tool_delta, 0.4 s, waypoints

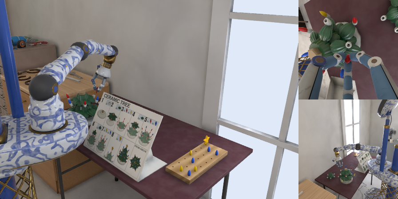R -318 588 1648, -38 91 -14, 92 39 1, 9, tips 0 -13 146, 10 6 147, -11 5 146. Base. Camera 1514, 0 37 93, 100 -1 0

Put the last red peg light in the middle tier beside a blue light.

R515488508501501500491t500508496i490493494m510493494 B500500500
